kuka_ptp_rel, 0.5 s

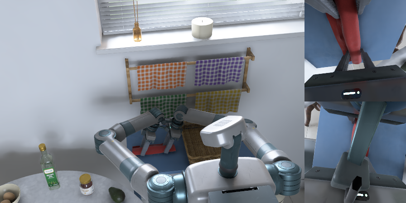R joints 75 3 -78 72 79 -77 -24, 654 156 18, 1 34 -94, 100 0 1, 45. L joints 83 35 -92 91 72 -100 -35, 655 290 17, 1 34 -94, -100 1 0, 44. Torso joints 614. Base. Camera -752 311 1364, 81 -5 -58, -10 -99 -5

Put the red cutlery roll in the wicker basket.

R: PTP_REL {A1 -0.07, A2 -0.08, A3 0.20, A4 -0.41, A5 0.34, A6 0.01, A7 -0.44}
R: GRIP(34.1)
L: PTP_REL {A1 -0.07, A2 0.02, A3 0.02, A4 -0.08, A5 0.00, A6 0.10, A7 -0.09}
L: GRIP(34.0)
